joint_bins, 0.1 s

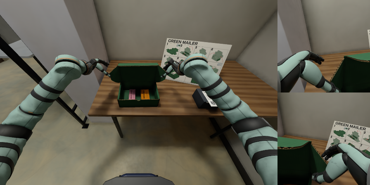R joints 61 45 -24 102 65 -88 103, 651 -143 959, 24 54 -81, 94 -33 7, 50, tips 13 8 104, 17 71 105, 3 71 105. L joints 56 51 -20 106 65 -76 95, 646 172 984, 32 -59 -74, -94 -29 -17, 80, tips 13 7 104, 17 -86 105, 3 -85 105. Torso joints 166. Base. Head 0 34. Camera 201 0 1279, 68 0 -74, 0 -100 0

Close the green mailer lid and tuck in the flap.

129 129 128 127 132 129 122 158 128 128 128 128 128 128 128 128 128 133 130 125 121 139 131 107 252 128 128 128 128 128 128 128 128 128 128 128 128 128 128 128
